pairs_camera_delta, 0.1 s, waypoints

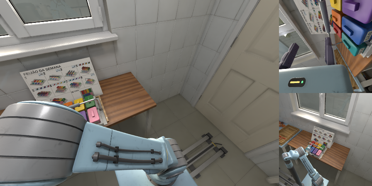R -361 143 550, -45 -44 78, 11 84 54, 72. Base. Camera 661, 0 -69 -72

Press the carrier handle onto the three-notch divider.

done
